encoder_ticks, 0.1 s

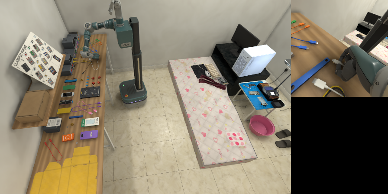R joints 83 20 -121 88 -75 99 59, 401 -141 8, 5 -40 -91, -96 -26 7, 2, tips 19 34 106, 18 58 108, 6 45 63, -10 42 56, -22 42 51. Torso joints 699. Base. Camera 209 1564 1305, -15 -58 -80, -96 26 -1
2993,2279,677,3048,1192,3172,2714,2,19,34,106,18,58,108,6,45,63,-10,42,56,-22,42,51,699,0,0,2048

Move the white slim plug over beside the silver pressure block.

3031,2276,687,3095,1193,3205,2696,0,19,44,101,20,47,102,7,45,62,-10,42,56,-22,42,51,699,0,0,2048
